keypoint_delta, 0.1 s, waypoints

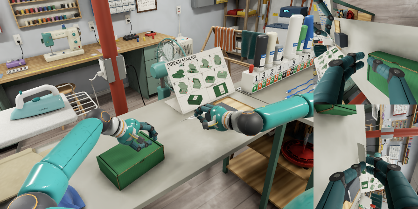R 124 477 724, -48 36 80, -19 -93 30, 0, tips 0 -7 144, 12 7 146, -12 6 146. L -70 500 629, 55 70 46, -54 71 -45, 5, tips 0 12 145, 12 -11 147, -12 -11 147. Base. Camera 674, -5 49 87, 100 9 0

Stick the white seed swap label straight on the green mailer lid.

R470496480502506497501506498t500505497i500496498m500495498 L500500500499504497503497501t500500500i500500500m500500499 B500500500
